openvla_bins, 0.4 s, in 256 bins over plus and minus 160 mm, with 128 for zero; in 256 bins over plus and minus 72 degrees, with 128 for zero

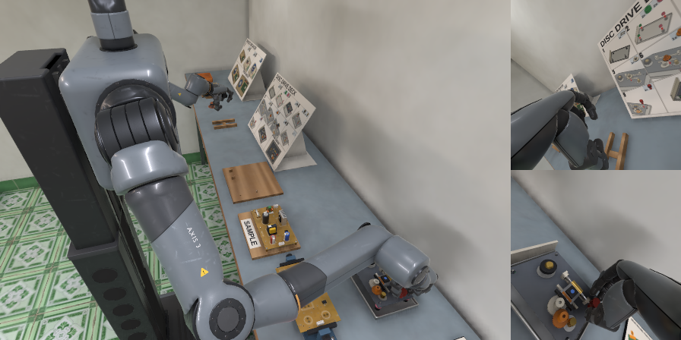R 359 292 710, 0 81 58, 87 -28 40, 21, tips 17 28 123, 25 66 125, 6 66 125, -13 40 66. L -147 -306 1359, 11 56 82, -53 73 -43, 20, tips 17 -21 108, 26 -71 109, 6 -44 74, -13 -40 66. Base. Camera 714, 0 -80 -60

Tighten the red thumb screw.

127 128 127 128 113 117 56 128 128 128 128 128 128 128 128 128 128 128 128 128 128 128 128 128 128 54 128 128 128 128 128 128 128 128 128 128 128 128 128 128 128
